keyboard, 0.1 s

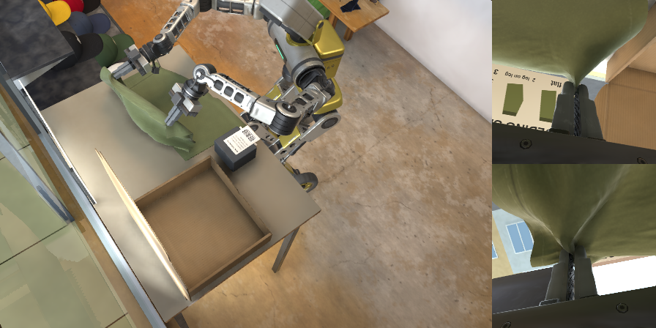R -418 1248 1037, -79 21 -57, 58 0 -81, 4. L -195 1193 799, -57 72 -40, 58 0 -81, 3. Base. Camera 1403, 5 88 47, 100 -5 0

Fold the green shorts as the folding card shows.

R> d2 f1 w1 z2 L> d4 f1 w2 x2
